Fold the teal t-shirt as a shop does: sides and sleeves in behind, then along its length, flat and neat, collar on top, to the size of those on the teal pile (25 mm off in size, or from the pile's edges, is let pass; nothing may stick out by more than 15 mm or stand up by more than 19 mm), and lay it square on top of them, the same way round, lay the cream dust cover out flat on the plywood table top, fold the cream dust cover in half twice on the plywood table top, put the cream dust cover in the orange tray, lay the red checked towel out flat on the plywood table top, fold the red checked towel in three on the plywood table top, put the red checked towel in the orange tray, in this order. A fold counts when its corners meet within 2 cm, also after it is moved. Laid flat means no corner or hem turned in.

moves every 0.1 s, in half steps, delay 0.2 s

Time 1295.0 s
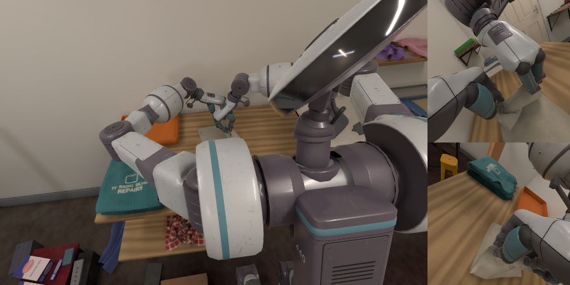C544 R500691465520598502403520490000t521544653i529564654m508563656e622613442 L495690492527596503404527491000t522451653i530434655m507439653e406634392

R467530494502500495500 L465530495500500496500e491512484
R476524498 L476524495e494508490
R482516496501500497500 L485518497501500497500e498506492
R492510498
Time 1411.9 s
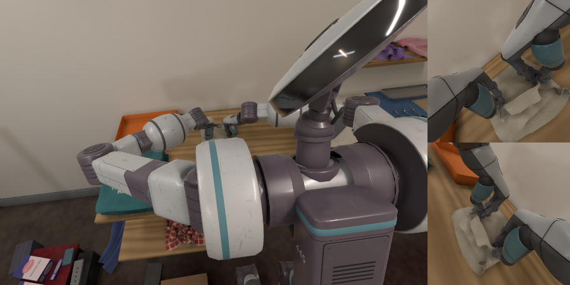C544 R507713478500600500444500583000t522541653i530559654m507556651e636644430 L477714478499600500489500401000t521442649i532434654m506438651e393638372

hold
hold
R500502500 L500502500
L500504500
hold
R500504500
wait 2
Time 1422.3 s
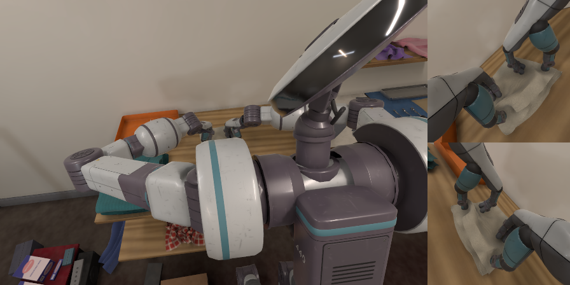C544 R510715473500600499444500583046t521524653i530591655m506591654e639646428 L474713470499600501474501403038t521471653i530413654m506413654e387635364

Rt500500501 L498476501502508499500
L498478501503514498500
L497480502503520496500
L492480502503524496500
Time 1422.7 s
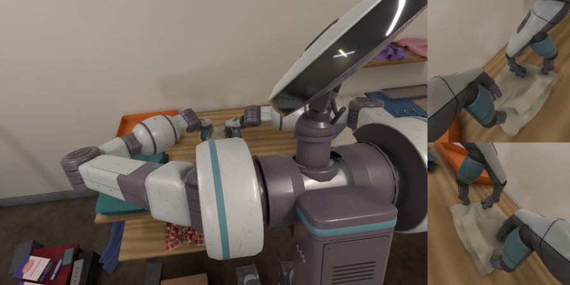C544 R511715473500600500444500583046t521524653i530591655m506591654e639646428 L474708470500600502469502405038t521471653i530413654m506413654e386632363

L487478505503526498500
L487478505503526498500
L485480506503524496500
L483482507503524496500
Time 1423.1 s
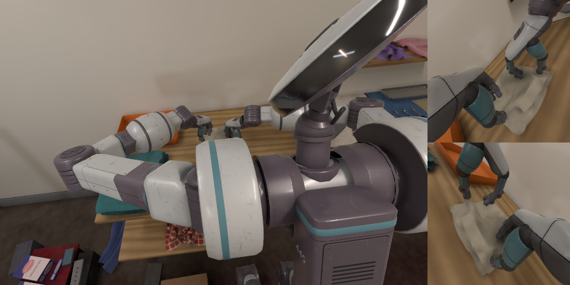C544 R510715473500600499444500583046t521525653i530591655m506591654e639646428 L473704471502600504453505412038t521471653i530413654m506413654e384628361

L483484507503522496500
L487486505503518498500e495480498
L490490506503512498500e496486497
L493494504502508499500
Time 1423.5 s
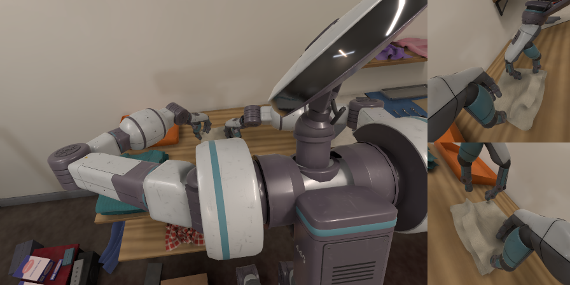C544 R510715473500600499444500583046t521525653i530591655m506591654e639646428 L469700472505600506440508420038t521471653i530413654m506413654e383625360

hold
hold
hold
hold
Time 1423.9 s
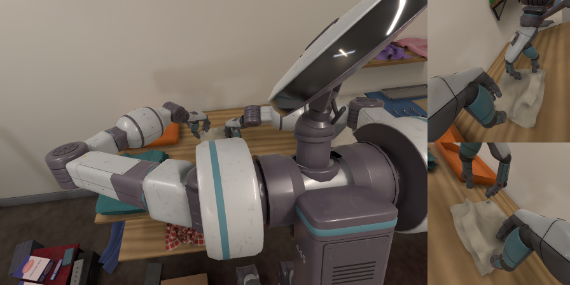C544 R510715473500600499444500583046t521525653i530591655m506591654e639646428 L469699473505600507437508423038t521471653i530413654m506413654e383624360

R500500500 L499500498t500499500i500502500m500503500
R500496500 L498500497498498501500t500495500i500506500m500506500
R501488502 L497500495t500492500i500509500m500509500
R501482502 L497500495497496502500t500490500i500510500m500505500
R500476500 L496498493497494502500t500496500i500505500m500505500
R499476498 L495498491497492502500t500498500i500504500m500504500
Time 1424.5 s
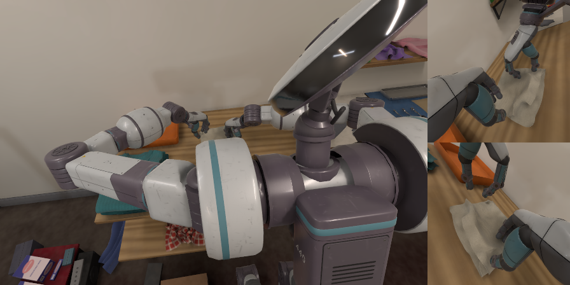C544 R511712473500600500444500583046t521524653i530591655m506591654e640645428 L468699472504600505438507422023t522464653i530421655m506421654e382624360

R500476500 L492500491497492502500t500498500
R500480500 L495500491497494502500t500502500i501500500m500500499
R500484500 L497500495498496501500t500493498i500505498m500502499
R500488500 L498500497498498501500t500500501i500501500m500501500
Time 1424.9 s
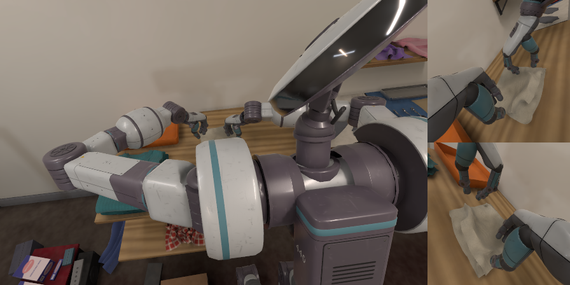C544 R511708473500600500444500583046t521524653i530591655m506591654e640643429 L467699470503600503443504418017t522461653i530425655m506424654e382623359

Lt500499500m500499500
Lt501490497i500506498m500503499
Lt500499500i500499500m500500501
Lt500495499i500502499m500501500
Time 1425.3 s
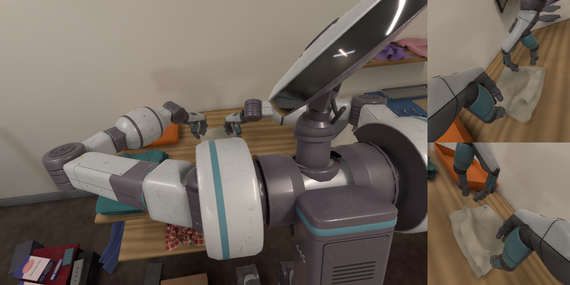C544 R511706473500600500444500583046t521524653i530591655m506591654e640642429 L467699469503600502443503418012t522458652i530427654m506425654e382623358

Rt500502500i500498500m500498500 Lt501491498i500505499m500502499
R497498504t500506500i500494500m500495500 L502500499500498500500t500503501i500497501m500499500
R492496507500498500500t500509500i500491500m500492500 L501500497498496501500
R484492509500496500500t500511500i500489500m500490500 L502500495
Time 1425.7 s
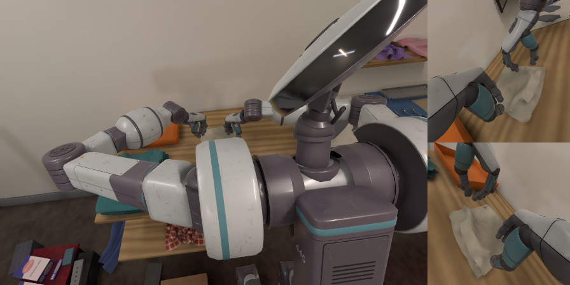C544 R510706473500600500444500583042t521526653i530589655m506589654e640642429 L467699469503600502444503417001t523450651i530431653m506427653e382623358

R479490512500496500500t500511500m500489500 L501500493497496502500t499504501
R474490515500494500500t500504500i500494500m500495500e477486515 L501500490497494502500
R472490516500494500500t500503500i500496500m500496500 L503500489497492502500
R473492517500494500500t500503499i500497499 L503502489497492504500
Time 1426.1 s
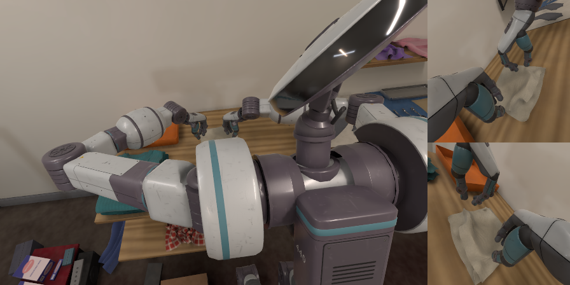C544 R506704475500600500441500581019t521538653i530578655m506577655e637641431 L467699468501600500446501416014t521459653i530425654m506425654e382623358

R472492516500492500500t501513496i500491497m500495498 L504502491496492505500
R472494516500492500500t500502500i500499500m500499500 L504504491495492503500
R472494516500492500500t500504499i500497499m500498499 L504504491497492502500
R472496516500494500500t501509497i500494498m500496499 L503504489497494502500
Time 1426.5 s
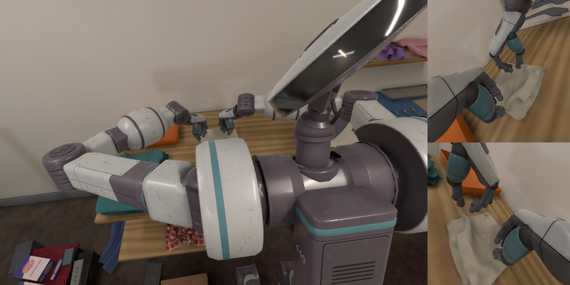C544 R501703478500600500437500578006t522546651i530571653m506574654e632639434 L467699466499600498451498413014t521459653i530425654m506425654e382623359

R474496515502494499500t500498500i500501500m500501500 L504504491495494503500
R474498515500494500500t499494502i500505502m500502501 L505504493495492503500
R474498515501492502500t499491503 L505504493495492503500
R475498516501492502500 L503504494497492502500
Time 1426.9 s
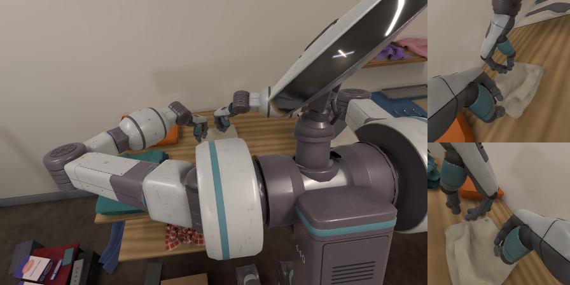C544 R495702481501600499434501575008t522545652i530572654m506574654e626638435 L468700464498600494456494410014t521459653i530425654m506425654e382624359

R474498515500492500500e475490509 L503504494497492502500
R473500513500494500500e473490508 L505506493497492502500
R476502514502494499500 L504508495495494503500
R475506512500494500500 L507510496495494503500
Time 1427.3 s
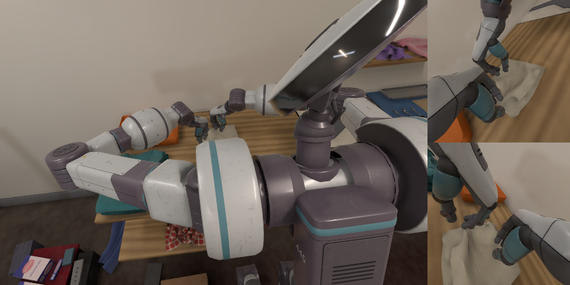C544 R490702484500600500430500571013t521541653i530575655m506575654e621637437 L469701462497600492461491408014t521459653i530425654m506425654e383624360

R472508516500492500500 L510512497495492503500
R470512517500492500500 L511514496495490503500
R471516514500492500500 L511518496495492503500
R475522512501494502500 L511520496494492501500e511506519
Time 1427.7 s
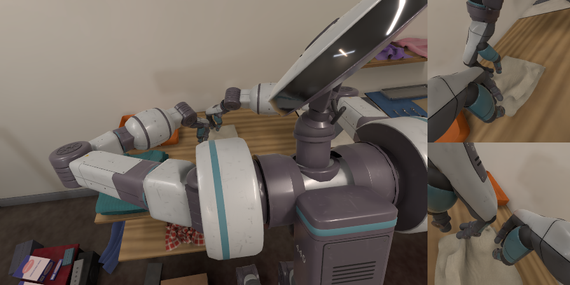C544 R484703487501600500426501567013t521541653i530575655m506575654e615637438 L471703461495599488467487407014t521459653i530425654m506425654e384626363

R480524509501494502500 L510522497494492501500e510506517
R490526506 L506522499497494502500e507506512
R496524505500496500500 L504522500498496501500
R498526501 L502520499
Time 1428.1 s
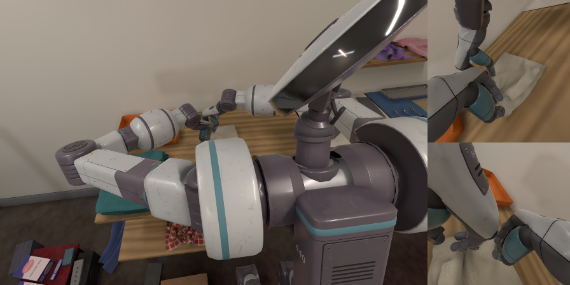C544 R480708489500600500423500564013t521541653i530575655m506575654e610639438 L472708461495599484472483406014t521459653i530425654m506425654e386627366

R498522501 L500518500
R499520498 L500516500
R500514500 L500510500
R500508500 L500506500
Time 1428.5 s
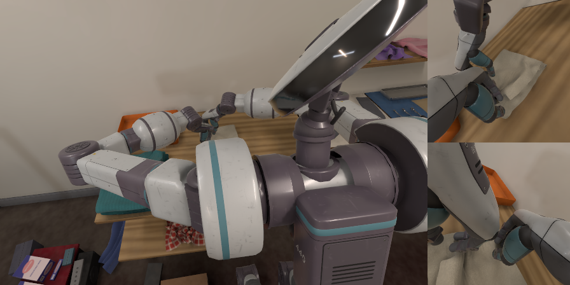C544 R480712489500600499423501563013t521541653i530575655m506575654e609642437 L473712461495598483473483405014t521459653i530425654m506425654e387629366

L500502500
hold
Lm500500501
hold
R500504500
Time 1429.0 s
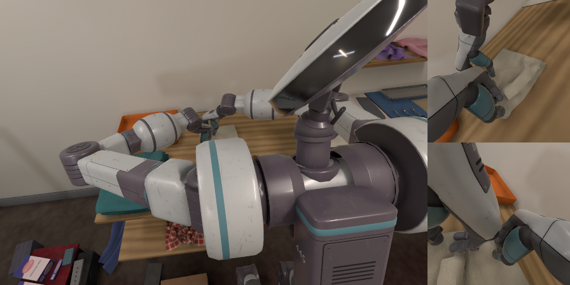C544 R480713489500600500423500563013t521541653i530575655m506575654e609642437 L473712461495599484473483405014t521459653i530425654m506425654e387629366

hold
R500506500
R500506500 Lm500499500
R500508500 Lm500498500
R500506500
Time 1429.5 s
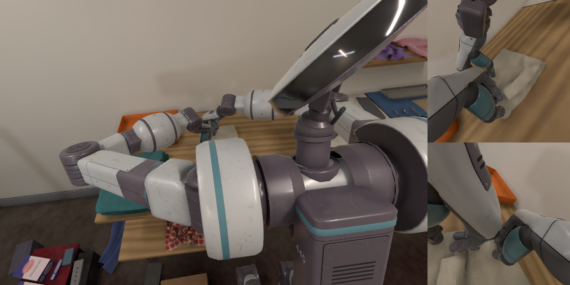C544 R480714489500600500423500563013t521541653i530575655m506575654e609643437 L473712461495599484473483405014t521459653i530425654m506426654e387629366

Rm500501501
Lm500499501
hold
hold
Rm500502501
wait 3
Ri501501500
Rm500503500
hold
R500506500 Lm499500500
Rm500502501 L500504500
L499504498
